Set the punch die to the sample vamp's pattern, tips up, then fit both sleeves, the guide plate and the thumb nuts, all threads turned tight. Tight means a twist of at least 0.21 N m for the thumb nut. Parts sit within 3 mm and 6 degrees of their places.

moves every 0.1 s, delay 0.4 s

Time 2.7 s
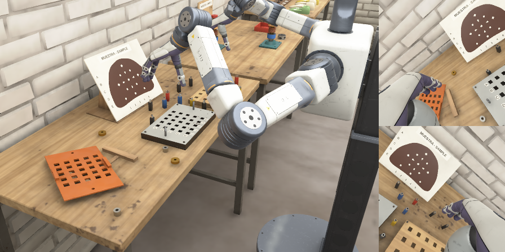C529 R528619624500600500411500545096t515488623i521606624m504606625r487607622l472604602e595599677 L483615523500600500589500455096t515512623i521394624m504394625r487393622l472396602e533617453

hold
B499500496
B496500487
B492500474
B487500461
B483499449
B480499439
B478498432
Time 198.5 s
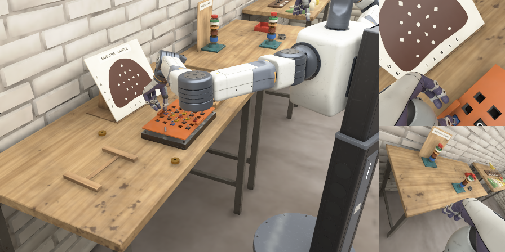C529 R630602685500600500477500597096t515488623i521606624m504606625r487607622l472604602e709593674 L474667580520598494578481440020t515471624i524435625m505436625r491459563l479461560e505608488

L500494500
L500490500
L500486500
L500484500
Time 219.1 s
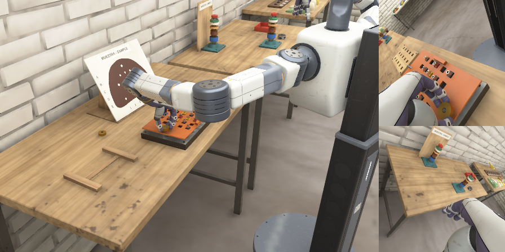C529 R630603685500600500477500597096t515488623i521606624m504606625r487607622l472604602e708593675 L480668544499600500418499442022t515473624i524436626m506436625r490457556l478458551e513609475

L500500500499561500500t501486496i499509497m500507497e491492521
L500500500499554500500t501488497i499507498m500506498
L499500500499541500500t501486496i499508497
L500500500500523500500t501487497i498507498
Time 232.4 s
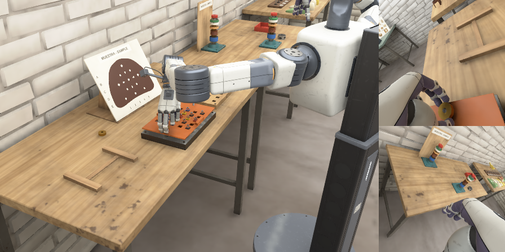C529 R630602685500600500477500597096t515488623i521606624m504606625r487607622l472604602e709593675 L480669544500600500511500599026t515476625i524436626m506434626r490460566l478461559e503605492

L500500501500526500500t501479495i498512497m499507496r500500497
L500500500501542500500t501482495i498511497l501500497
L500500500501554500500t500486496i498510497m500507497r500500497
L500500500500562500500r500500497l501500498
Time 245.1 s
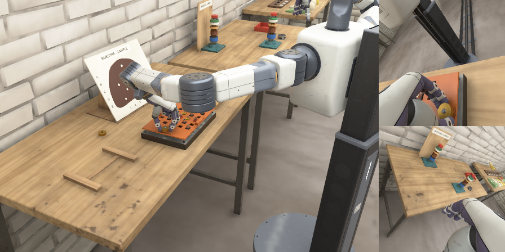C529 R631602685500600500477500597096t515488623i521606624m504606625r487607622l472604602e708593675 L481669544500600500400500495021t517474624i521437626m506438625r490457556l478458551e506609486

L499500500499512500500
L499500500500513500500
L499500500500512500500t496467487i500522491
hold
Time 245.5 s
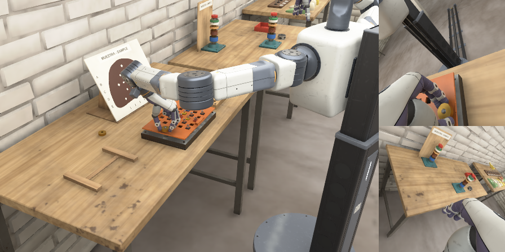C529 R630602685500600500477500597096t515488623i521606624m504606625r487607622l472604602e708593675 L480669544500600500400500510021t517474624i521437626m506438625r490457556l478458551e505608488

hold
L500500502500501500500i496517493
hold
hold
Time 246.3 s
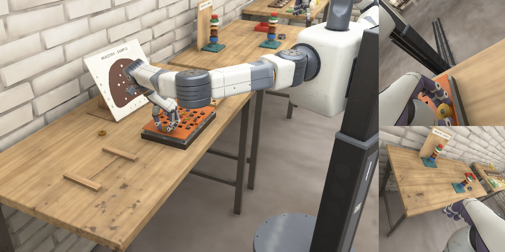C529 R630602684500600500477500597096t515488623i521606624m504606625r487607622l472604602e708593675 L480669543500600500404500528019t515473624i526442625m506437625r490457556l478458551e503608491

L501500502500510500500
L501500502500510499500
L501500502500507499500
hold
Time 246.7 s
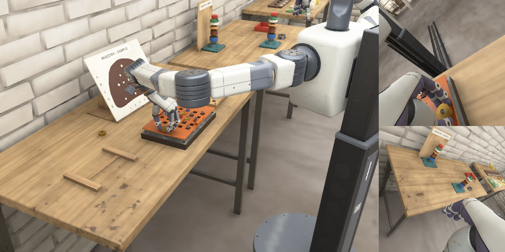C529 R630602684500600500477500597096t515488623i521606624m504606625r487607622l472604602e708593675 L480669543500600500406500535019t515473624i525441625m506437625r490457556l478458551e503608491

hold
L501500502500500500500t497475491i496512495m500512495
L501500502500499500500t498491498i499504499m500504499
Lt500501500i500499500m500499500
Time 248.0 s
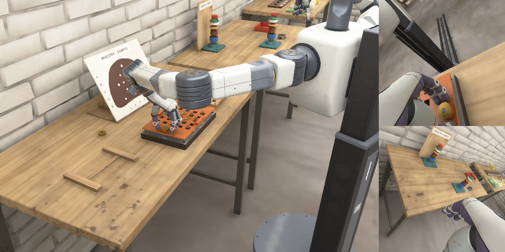C529 R630603685500600500477500597096t515488623i521606624m504606625r487607622l472604602e708593675 L480669544500600500401500514038t515481624i526429625m506427625r490458559l479460553e504609489

Lr500500502
Lr500500502
hold
Lt500495500i500506500m500505500r500501501
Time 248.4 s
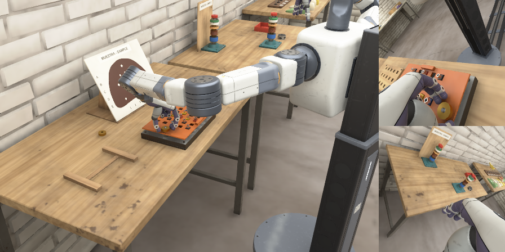C529 R630602684500600500477500597096t515488623i521606624m504606625r487607622l472604602e708593675 L480669544500600500410500457037t515479624i524427625m507428625r490459563l479461558e510609479

hold
Li500506500m500505500
Lt500496500i500506500m500505500
Lt500501500i500506500m500505500
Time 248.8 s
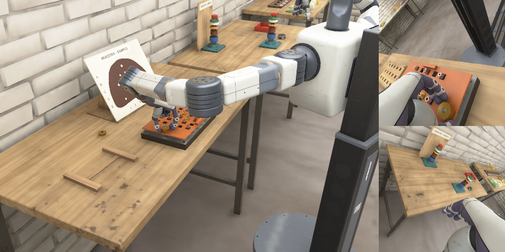C529 R630602685500600500477500597096t515488623i521606624m504606625r487607622l472604602e708593675 L480669544500600500411500455035t515479624i523428626m507428625r490459566l479461559e511609479

Lt499500500i500502500m500501500
Lt501487497i499507498m499505498r500500499l500500499
Lt502473491i498512495m499510495r500500497l500500497
Lt504465486i498517493m499515493l501500497
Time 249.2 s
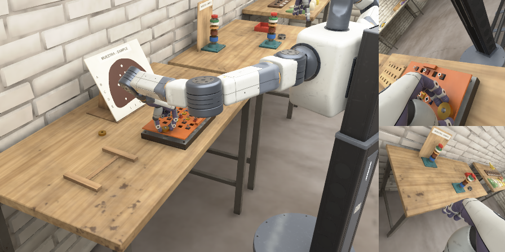C529 R630602685500600500477500597096t515488623i521606624m504606625r487607622l472604602e708593675 L480669544500600500411500455025t515474625i524435626m507434626r490460566l479461559e511609479

Lt503468487r500500497
Lt503468487i497518493m500516493r500500497l501499498
Ll501499498
Lr500500497l500500498
Lr500500497l500500498
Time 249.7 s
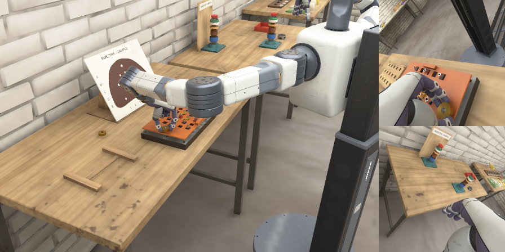C529 R630602685500600500477500597096t515488623i521606624m504606625r487607622l472604602e708593675 L480669544500600500411500455021t515472624i524437625m506435625r490460564l479461557e511609479

hold
Lt504468487r500499497l500499498
hold
hold
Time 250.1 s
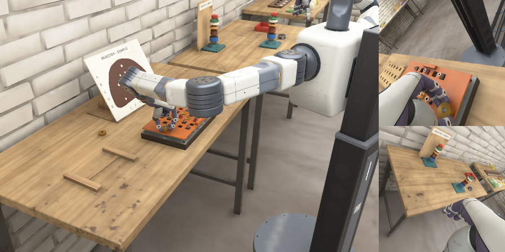C529 R630602685500600500477500597096t515488623i521606624m504606625r487607622l472604602e708593675 L480669544500600500411500455021t515472624i524437625m507435625r490460560l479460554e511609479

L500500500500502500500r499499499l500499499
L500500500500505500500
L500500500500508500500
L500500500500509500500r500498499
L500500499499509500500
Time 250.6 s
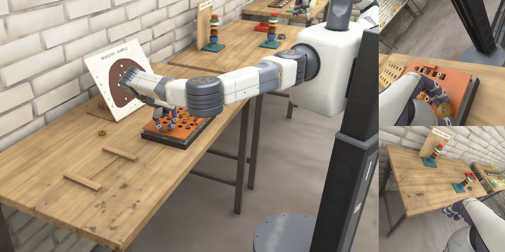C529 R630602685500600500477500597096t515488623i521606624m504606625r487607622l472604602e708593675 L480669544500600500411500455021t516472624i524437625m507435625r491459557l479459552e511609479

L500500499499509500500
L500500499500510500500
L500500499500510500500t499467487m499514494
L500500498500508500500
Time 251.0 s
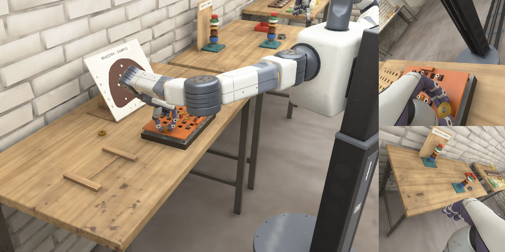C529 R630603685500600500477500597096t515488623i521606624m504606625r487607622l472604602e708593675 L480669544500600500407500464021t518472624i524437625m507436625r490458556l478459551e509609480

hold
hold
L500500499t497468486
hold
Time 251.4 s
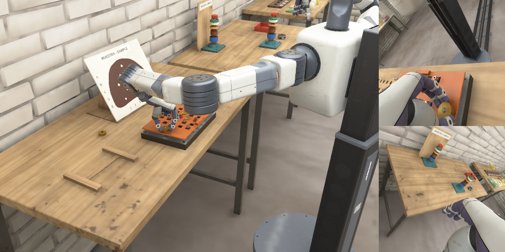C529 R630603685500600500477500597096t515488623i521606624m504606625r487607622l472604602e708593675 L480669544500600500403500476020t519472624i523437625m506437625r490457556l478459551e508609483

L500500499500501500500
L500500499500504500500t496468486
L500500499500508500500
Re499500500 L500500499500510500500t495468487e496496506
L500500499500510500500
L500499501500510500500
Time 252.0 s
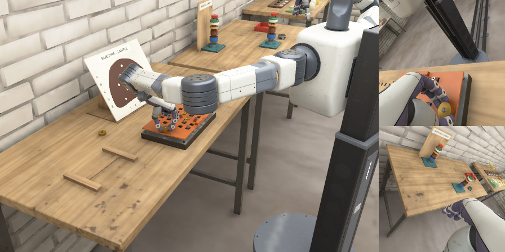C529 R630603685500600500477500597096t515488623i521606624m504606625r487607622l472604602e708593675 L480669544500600500402500478020t519472624i523436625m505437625r490457556l478459551e507609483

L500500502500509500500t495469487i498515494m500515493
L500500502500506500500
hold
L500500502500502500500
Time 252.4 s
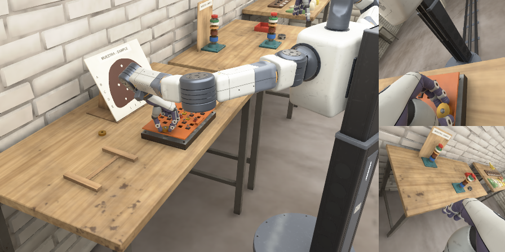C529 R630602684500600500477500597096t515488623i521606624m504606625r487607622l472604602e708593675 L480669543500600500401500490019t518471624i523439625m505436625r490457556l478459551e506608485

hold
hold
L500499502t496484495i498507498m501508497
L500498502t499500500i500501500m500501500
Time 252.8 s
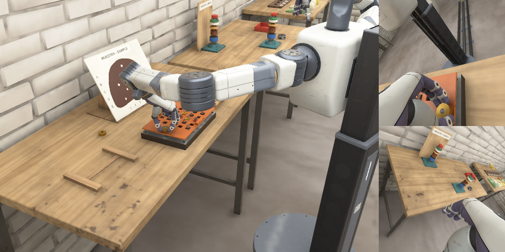C529 R630602684500600500477500597096t515488623i521606624m504606625r487607622l472604602e708593675 L480669543500600500400500496018t518471624i524439624m505436625r490457556l478459551e506608486

Lt500502500i500498500m500498500
Lt499504500i500496500m499496500
Lt498509500i500489500m500489500r500501502l500501502
Lt496510500i500487500m501489500r500503503l500501504
Lt497507500i500490500m501494500r500502506l500501503
Lt497499500i499499500m501501500r500501508l501501505
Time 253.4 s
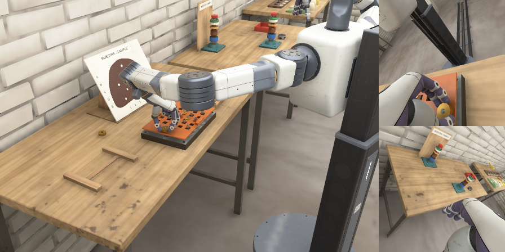C529 R630602685500600500477500597096t515488623i521606624m504606625r487607622l472604602e708593675 L480669543500600499400500497022t519473624i525437625m505435625r490457556l478459551e505608486

Lt499493500i499504500m500505500r500500507l501501505
L500501500m500505500
Lt500495500i500504500m500505500
Lt500496500i500504500m500505500
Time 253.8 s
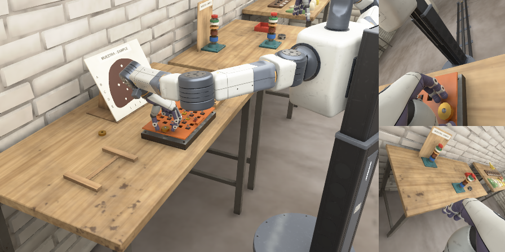C529 R630602685500600500477500597096t515488623i521606624m504606625r487607622l472604602e708593675 L480669544500600500400500497043t516483624i524425625m506424625r490460559l478460554e505608487

L500501500i500504500m500505500
Lt500497500i500504500m500505500
Lt500502500i500504500m500505500
Li500504500m500501500
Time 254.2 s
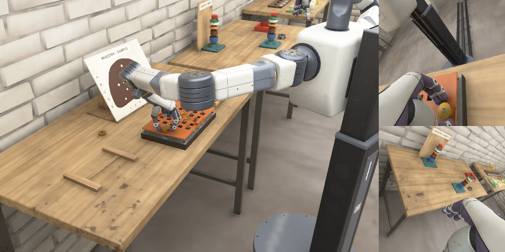C529 R630602685500600500477500597096t515488623i521606624m504606625r487607622l472604602e708593675 L480669544500600500400500497032t515476624i524429625m506429625r490460566l479461559e505608487

Li500504500
Li500504500
L500500500500502500500t500492499m500504499
L500500500500505500500t501481495i499507497m500510496r500500497l500500498
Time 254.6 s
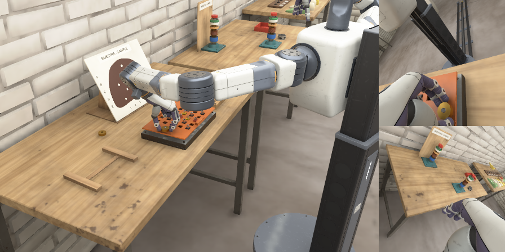C529 R630602685500600500477500597096t515488623i521606624m504606625r487607622l472604602e708593675 L480669544500600500400500497026t515476624i524434625m506435626r490460566l479461559e505608487

L500500500500508500500t502472491i498512495m500514494
L500500500500510500500t502477493i498510496m500511495r500500497l501500497
L500500500500510500500t502477493i498511497m499512496r500500497
L500500500500510500500t501476492i498512496m499513495r500500497l501499498
L500500499500507500500t500473490i498514495m500514494r500500497l500500498
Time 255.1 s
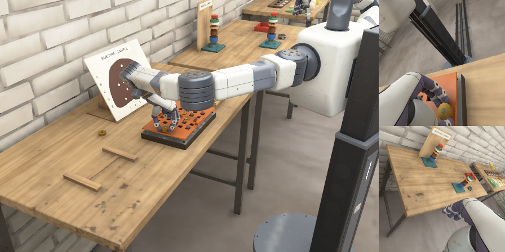C529 R630602685500600500477500597096t515488623i521606624m504606625r487607622l472604602e708593675 L480669544500600500400500500023t515474624i524437625m506436625r490459566l479461559e505608487

L500500499500504500500t500470488i498515494m500515493r500500497l500500498
Lt500468487i498516494l500500498
Lr500499497l500499498
Ll500499498
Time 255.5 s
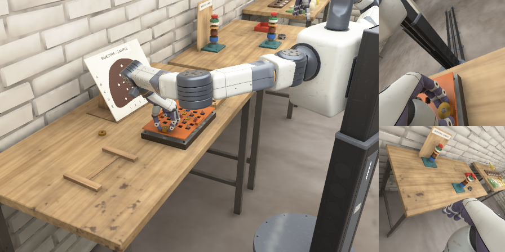C529 R630602685500600500477500597096t515488623i521606624m504606625r487607622l472604602e708593675 L480669544500600500401500513021t517473624i524437625m505437625r490460562l479460556e504608489

L500500499500501500500
L500500499500505500500t499469488r499499498l500499498
L500500499500508500500
L500500499500507500500
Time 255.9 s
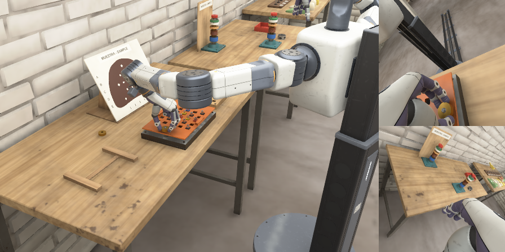C529 R630603685500600500477500597096t515488623i521606624m504606625r487607622l472604602e708593675 L480669544500600500401500516020t518473624i524437625m505437625r490460559l479460553e504608489

hold
Lt497469487r500499500
hold
L500500499
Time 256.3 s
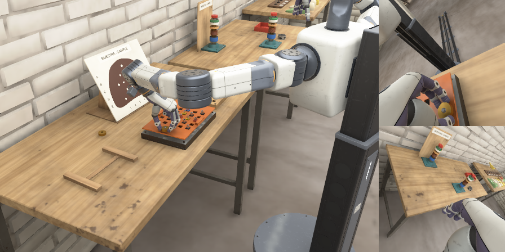C529 R630603685500600500477500597096t515488623i521606624m504606625r487607622l472604602e708593675 L480669544500600500402500521020t518472624i525437625m505437625r490458556l478459551e504608490

L500500499499503500500
L500500499499508500500t495469487
L500500499500508500500
L500500499500505500500
L500500499500502500500
hold
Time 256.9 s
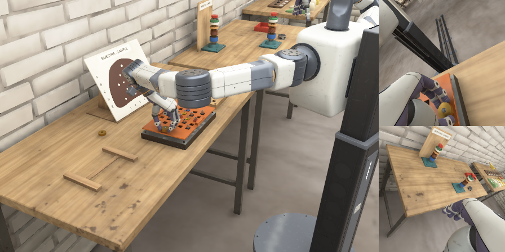C529 R630603685500600500477500597096t515488623i521606624m504606625r487607622l472604602e708593675 L480669544500600500403500524020t519472624i525437625m505438625r490457556l478459551e503608490

hold
L500500499500505500500t494469487
L500500499500509500500
L500500499500508500500
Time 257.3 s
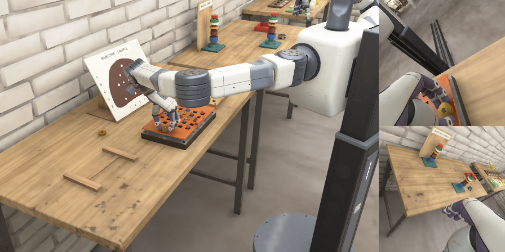C529 R630603685500600500477500597096t515488623i521606624m504606625r487607622l472604602e708593675 L480669544500600500405500530020t519472624i525437625m505438625r490457556l478459551e503608491

Lt493469487
L500500499500502500500
hold
hold
L501499500t495484495i498508498m501508497
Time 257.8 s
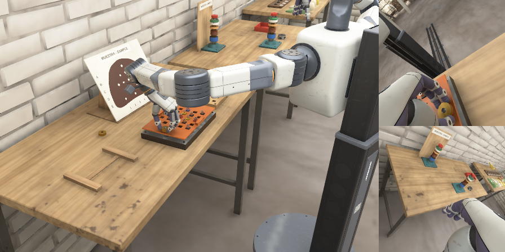C529 R630603685500600500477500597096t515488623i521606624m504606625r487607622l472604602e708593675 L480669544500600500407500537020t518472624i525437625m505438625r490457556l478459551e503608492

L501498500t501500500i500499500m500501500
Lt500502500i500497500m500498500
Lt500503500i500495500m499496500
Lt499509499i500489500m500489499r500501502l500501501
Lt497509500m501489500r500503503l501502505
Lt497506500i499493500m501492500r500502506
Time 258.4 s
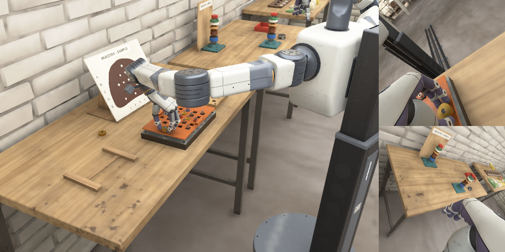C529 R630602685500600500477500597096t515488623i521606624m504606625r487607622l472604602e708593675 L480669543500600500408500538022t519474624i525437625m505436626r490457556l478459551e503608492

Lt498501500m501498500r500501504l501502504
L499494500500499500500t499499500m501500500r500500503l500500504
L498482500500497500500i500499500r500500502l500500504
L488474502500489500500r500500502
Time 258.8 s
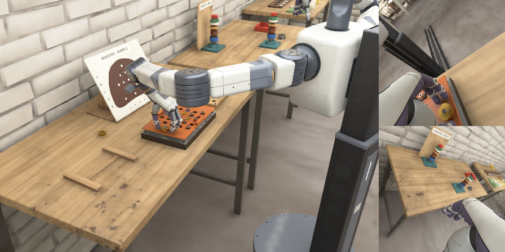C529 R630602685500600500477500597096t515488623i521606624m504606625r487607622l472604602e708593675 L480669544500600500408500539041t517483624i525427625m505426625r490459559l478460553e503608492

L473475505500478500500r500500502
L461482508500468500500r500500502
L458491509500463500500r500500502e493496518
L459496508500462500500t499499500e493497516
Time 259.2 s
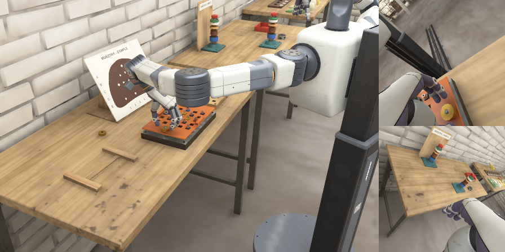C529 R630602685500600500477500597096t515488623i521606624m504606625r487607622l472604602e708593675 L480665544500600500407500536042t516483624i524425625m506425625r490460563l478461559e503608492

L462498507500461501500e494499513
L465499507500462501500e496501510
L466500507500462501500e497501508
L467501507500462501500e498501505
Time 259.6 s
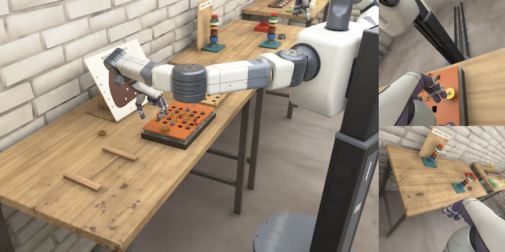C529 R630603685500600500477500597096t515488623i521606624m504606625r487607622l472604602e708594675 L466659547501600500400501495043t516482624i524425625m506425625r490460565l478461560e501606496

L467501506500461501500e499500502
L467501506500461501500
L467500507500462501500
L466502507500462501500
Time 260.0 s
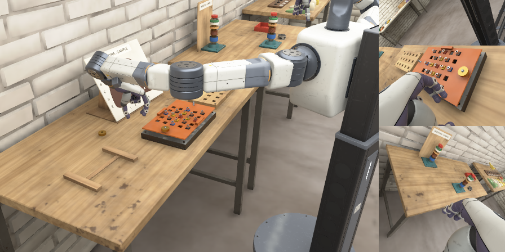C529 R630602685500600500477500597096t515488623i521606624m504606625r487607622l472604602e708593675 L452658549501600500415500447042t515482624i524425625m506425625r490460566l479461560e499606501

L466504507500462501500
L464509507500461501500
L464514508500462501500
L468521507500465501500e499504501
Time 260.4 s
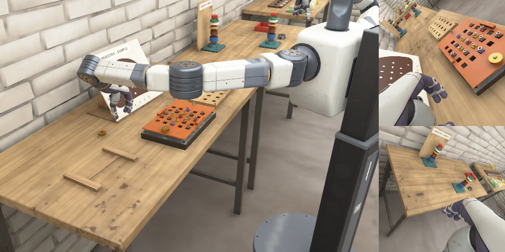C529 R630602685500600500477500597096t515488623i521606624m504606625r487607622l472604602e708594675 L439658552500600500452500412042t515482624i524425625m506425625r490460566l479461560e498606502

L475527506500469501500e500503498
L483529503500476501500
L491526501500484501500
L497519500500492501500
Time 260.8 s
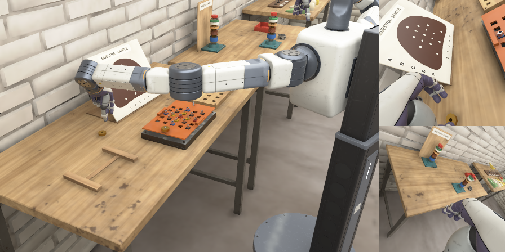C529 R630602685500600500477500597096t515488623i521606624m504606625r487607622l472604602e708594675 L426662554501600500501500400042t515482624i524425625m506425625r490460566l479461560e498608503

hold
hold
L501500500500500500500
hold
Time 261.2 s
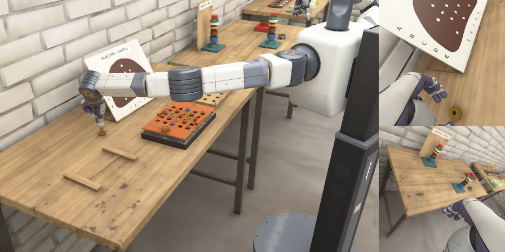C529 R630603685500600500477500597096t515488623i521606624m504606625r487607622l472604602e708594675 L420672555501600500530500405042t515482624i524425625m506425625r490460566l479461560e498610503

hold
L500508501
L501515502
L501518502
L500515501500499501500
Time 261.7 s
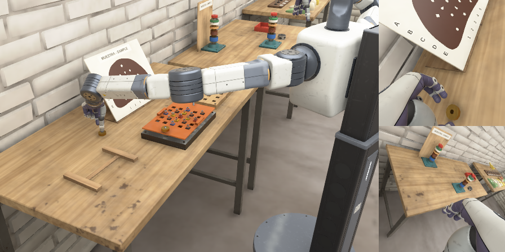C529 R630602685500600500477500597096t515488623i521606624m504606625r487607622l472604602e708594675 L420673555500600500532500405042t515482624i524425625m506425625r490460566l479461560e498610502

L500511500
L501507500
hold
L500501500
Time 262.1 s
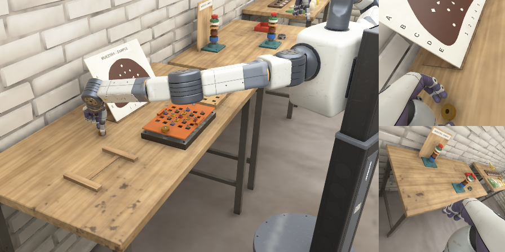C529 R630602685500600500477500597096t515488623i521606624m504606625r487607622l472604602e708594675 L420678556500600500532500405042t515482624i524425625m506425625r490460566l479461560e498612503

hold
hold
Lt500496500i500504500m500505500
hold
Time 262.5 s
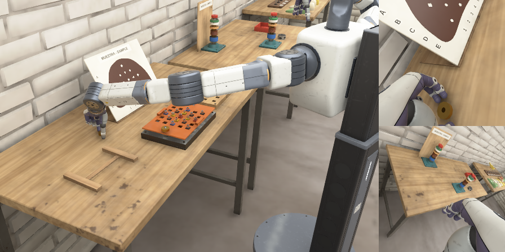C529 R630602685500600500477500597096t515488623i521606624m504606625r487607622l472604602e708593675 L420681556499600500532500405042t515482624i524425625m506425625r490460566l479461560e498613503

Lt500496500
Lt500497500i500504500m500505500
Lt500497500m500505500
Lt500497500i500504500
Lt500497500i500504500m500505500
Lt500496500m500505500
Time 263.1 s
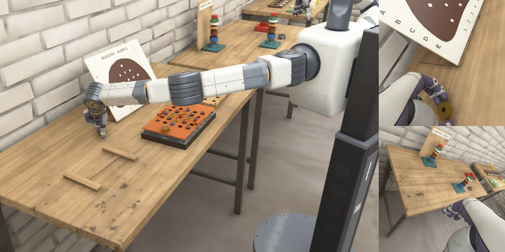C529 R630602685500600500477500597096t515488623i521606624m504606625r487607622l472604602e708594675 L420681556499600500532500405034t515478624i524428625m506429625r490460566l479461560e498613503

Li500504500m500502500
Lt500501500i500504500m500499500
hold
Lt500496499i499500500m500503499
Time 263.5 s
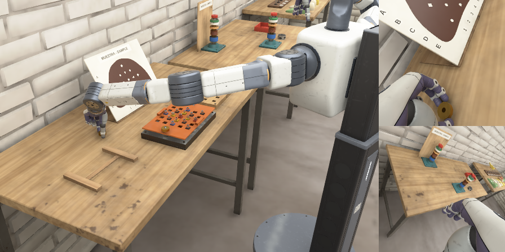C529 R630602685500600500477500597096t515488623i521606624m504606625r487607622l472604602e708594675 L420681556500600500532500405027t515476624i524433625m506434625r490460566l479461560e498613503

Lt501489498i499501499m500506498r500500498l500500498
Lr500500497l501500497
L500493500t501489498i500503499
L500481500501498500500i500504499m500505498r500500497l501499497
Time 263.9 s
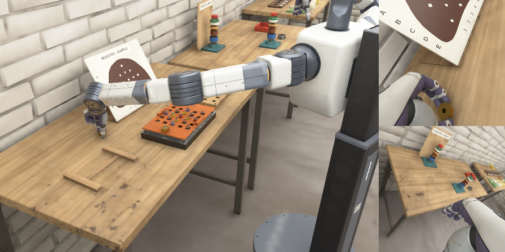C529 R630602685500600500477500597096t515488623i521606624m504606625r487607622l472604602e708594675 L420681556499600500532500405026t515476624i524436625m506435626r490460566l479461560e498613503

L503465502501493500500r500500497
L508451504500486500500m500506498l500500498
L517446508500479500500t500489497i499504499r500500497l500500498
L529450513500475500500t500487497i499505499m499507498l500500498
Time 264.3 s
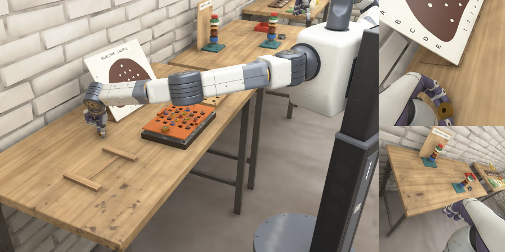C529 R630602685500600500477500597096t515488623i521606624m504606625r487607622l472604602e708594675 L420680556500600499532500405023t515474624i524435625m506436625r490460563l479461557e498613503

L539460518500472499500t500486496i499506498m499508497r500499497l500499498
L545474521500470499500l500499498
L548487523500469500500t501487497l500499498
L551495525500467500500r500499499
